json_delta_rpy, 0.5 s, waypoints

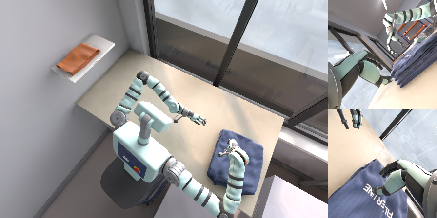R 433 -398 154, 0 0 -100, 95 32 0, 40, tips 13 13 104, 18 66 105, 4 65 105. L 467 -185 136, 16 -73 -67, -15 65 -75, 31, tips 13 -17 105, 17 -61 105, 3 -61 105. Base. Camera 18 -282 1151, 33 31 -89, 64 -77 -3

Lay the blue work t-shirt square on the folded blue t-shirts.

{"right": {"position": {"x": 5.2, "y": -13.6, "z": 1.4}, "rotation": {"roll": 0.0, "pitch": 0.1, "yaw": -0.6}, "grip": 0.33, "thumb": {"thumb_x": 0.0, "thumb_y": 8.5, "thumb_z": 0.0}, "index": {"index_x": 0.0, "index_y": -8.5, "index_z": 0.0}, "middle": {"middle_x": 0.0, "middle_y": -7.5, "middle_z": 0.0}}, "left": {"position": {"x": 0.1, "y": 0.1, "z": -0.1}, "thumb": {"thumb_x": 0.0, "thumb_y": -0.2, "thumb_z": 0.0}, "index": {"index_x": 0.0, "index_y": -0.1, "index_z": 0.0}, "middle": {"middle_x": 0.0, "middle_y": -0.2, "middle_z": 0.1}}, "base": {"forward": 0.2, "left": 0.1, "turn_left": 0.0}}
